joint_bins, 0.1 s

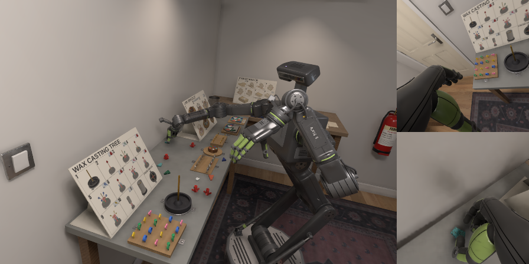R joints 71 40 -78 58 39 -85 120, 624 -449 13, 25 -1 -97, -7 -100 -1, 14, tips 17 26 107, 17 67 108, 6 44 75, -10 40 66, -21 39 60. L joints 83 68 -31 105 78 -109 27, 427 390 360, 1 0 -100, -100 -1 -1, 96, tips 15 12 123, 21 -106 124, 4 -106 125, -13 -107 122, -28 -104 102. Torso joints 420. Base. Camera 754 1029 736, -21 -89 -40, -98 20 7

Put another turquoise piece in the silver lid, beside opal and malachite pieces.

128 126 128 126 128 128 129 38 128 128 128 128 128 128 128 128 128 128 128 128 128 128 128 128 128 128 128 128 128 128 255 128 128 128 128 128 128 128 128 128 128 128 128 128 128 128 128 128 128 128
